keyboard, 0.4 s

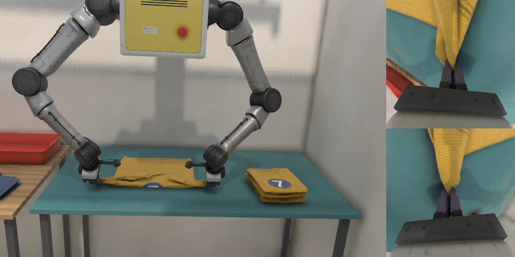R 106 633 1330, -2 87 50, -4 -50 87, 5. L -374 634 1306, -2 87 49, 4 49 -87, 4. Base. Camera 668, 1 29 96, 100 -5 0

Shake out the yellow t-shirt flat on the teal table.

R> f2 s2 x5 L> f2 s2 x3
